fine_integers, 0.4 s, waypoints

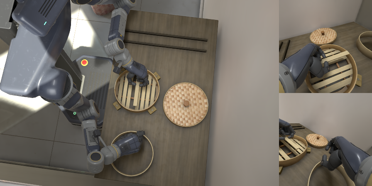R 378 -312 138, 20 47 -86, 87 31 37, 8, tips 18 30 106, 18 64 108, 7 44 74, -9 40 66, -21 39 59. L 353 -85 75, 0 -50 -87, -100 0 0, 5, tips 18 -32 106, 18 -60 108, 7 -44 68, -10 -41 61, -22 -40 55. Base. Camera 425 -422 1463, -4 21 -98, 99 14 -1
37846,-31214,13800,-16060,-24693,-7935,841,1767,3041,10640,1800,6371,10786,655,4392,7429,-943,3979,6611,-2102,3898,5940,35299,-8496,7509,19338,-19258,5182,490,1767,-3226,10633,1802,-6019,10800,656,-4412,6848,-995,-4081,6101,-2177,-4042,5521,0,0,0

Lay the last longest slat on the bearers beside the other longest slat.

37831,-31209,13771,-16061,-24692,-7935,850,1763,3035,10641,1799,6350,10777,654,4401,7406,-947,3974,6602,-2082,3892,5944,33997,-9693,6687,19364,-19240,5168,229,1761,-3294,10571,1814,-5765,10683,655,-4419,6847,-1009,-4041,6137,-2150,-4041,5518,-1,0,0
